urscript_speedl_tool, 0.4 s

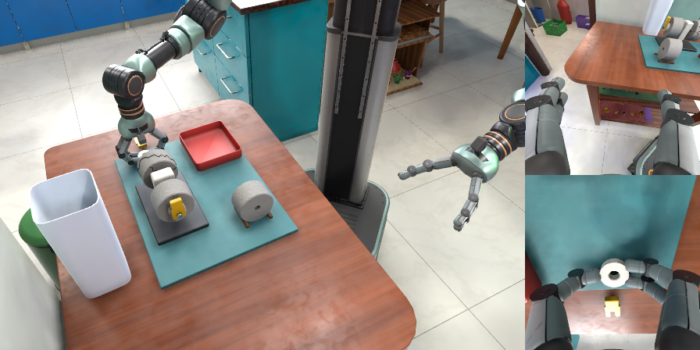R -333 721 831, 0 100 0, -89 0 -45, 26, tips 0 -22 129, 12 22 130, -12 21 130. L 329 612 567, -79 44 -43, -50 -4 86, 126, tips 0 75 145, 12 -74 147, -12 -74 147. Base. Camera 731, -2 69 72, 100 3 0

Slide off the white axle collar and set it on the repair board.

speedl(in_tool([0.000, 0.000, 0.000, 0.00, 0.00, 0.00]), a=5) # right
rq_move(182) # right
set_thumb([0.000, -0.023, 0.004]) # right
set_index([0.000, 0.021, 0.003]) # right
set_middle([0.000, 0.021, 0.003]) # right
speedl(in_tool([0.000, 0.000, 0.000, 0.00, 0.00, 0.00]), a=5) # left
rq_move(0) # left
set_thumb([0.000, 0.000, 0.000]) # left
set_index([0.000, 0.000, 0.000]) # left
set_middle([0.000, 0.000, 0.000]) # left
set_base([0.000, 0.000, 0.000])
